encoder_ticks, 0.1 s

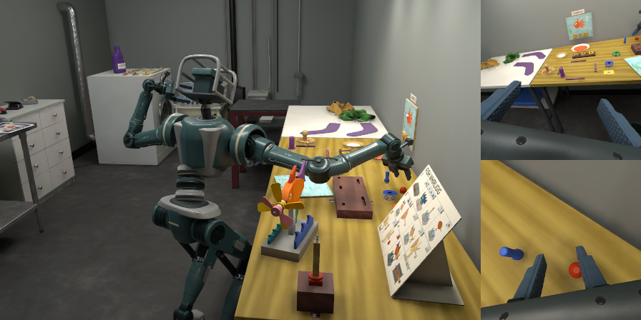R joints -8 80 34 61 -97 74 -25, 405 -743 67, 58 -11 -81, -19 -98 0, 43. L joints -19 70 92 125 -47 83 -28, 253 327 341, 69 -67 -27, -71 -55 -44, 110. Torso joints 245. Base. Camera -1299 -1242 709, 74 59 -32, 62 -79 -3
1960,2956,2433,2747,941,2892,1769,43,1832,2842,3090,3475,1509,2989,1730,110,245,0,0,2048

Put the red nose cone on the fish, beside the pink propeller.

1958,2951,2444,2745,935,2897,1763,43,1832,2843,3090,3475,1509,2989,1730,110,245,0,0,2048
